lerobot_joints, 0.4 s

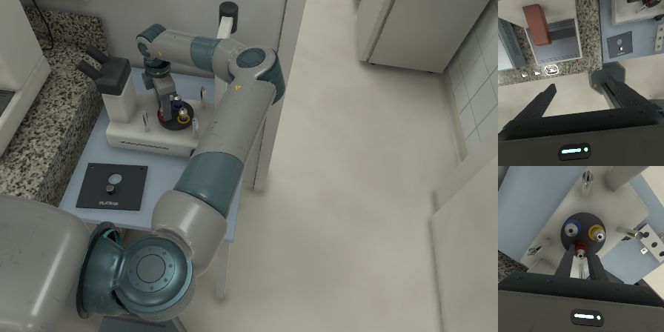R joints 95 16 -111 81 -82 72 -62, 668 -60 120, 0 0 -100, -82 -57 0, 31. L joints -1 129 29 119 137 -91 40, 378 362 510, 0 0 -100, 0 -100 0, 128. Torso joints 723. Base. Camera -90 -351 1032, 56 1 -83, 14 -99 8
{"right_j1.pos": 95.0, "right_j2.pos": 16.4, "right_j3.pos": -110.8, "right_j4.pos": 81.3, "right_j5.pos": -82.0, "right_j6.pos": 71.7, "right_j7.pos": -61.8, "right_grip.pos": 24, "left_j1.pos": -0.5, "left_j2.pos": 129.3, "left_j3.pos": 29.2, "left_j4.pos": 118.9, "left_j5.pos": 137.1, "left_j6.pos": -90.8, "left_j7.pos": 40.2, "left_grip.pos": 100, "t1.pos": 722.8, "forward.pos": 0.0, "left.pos": 0.0, "turn_left.pos": 0.0}

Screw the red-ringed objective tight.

{"right_j1.pos": 93.8, "right_j2.pos": 16.8, "right_j3.pos": -108.7, "right_j4.pos": 81.5, "right_j5.pos": -83.8, "right_j6.pos": 73.2, "right_j7.pos": -108.5, "right_grip.pos": 0, "left_j1.pos": -0.5, "left_j2.pos": 129.3, "left_j3.pos": 29.2, "left_j4.pos": 118.9, "left_j5.pos": 137.1, "left_j6.pos": -90.8, "left_j7.pos": 40.2, "left_grip.pos": 100, "t1.pos": 722.6, "forward.pos": 0.0, "left.pos": 0.0, "turn_left.pos": 0.0}
